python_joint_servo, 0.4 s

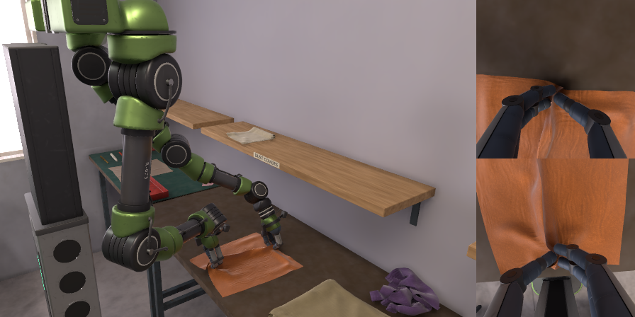R joints -27 -19 101 36 -57 99, 345 -40 827, 21 0 -98, 0 -100 0, 0, tips 0 -7 143, 12 6 146, -12 9 145. L joints -23 33 31 43 -46 82, 617 -40 798, 23 5 -97, 1 -100 -5, 0, tips 0 6 143, 12 -9 146, -12 -13 145. Torso joints 758. Base. Camera -208 -1018 1607, 52 79 -33, 83 -55 0
right.servo_j([-0.473, -0.338, 1.762, 0.633, -1.001, 1.735])
right.gripper.move(0.000)
right.move_thumb(0.000, -0.007, 0.143)
right.move_index(0.012, 0.006, 0.146)
right.move_middle(-0.012, 0.009, 0.145)
left.servo_j([-0.394, 0.570, 0.543, 0.748, -0.796, 1.431])
left.gripper.move(0.000)
left.move_thumb(0.000, 0.006, 0.143)
left.move_index(0.012, -0.009, 0.146)
left.move_middle(-0.012, -0.013, 0.145)
torso.move(0.758)
base.move(0.000, 0.000, 0.000)

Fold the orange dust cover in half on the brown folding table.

right.move_thumb(0.000, -0.005, 0.143)
right.move_index(0.012, 0.004, 0.145)
right.move_middle(-0.012, 0.008, 0.145)
left.servo_j([-0.394, 0.511, 0.702, 0.690, -0.871, 1.518])
left.move_thumb(0.000, 0.003, 0.143)
left.move_index(0.012, -0.003, 0.145)
left.move_middle(-0.012, -0.011, 0.145)
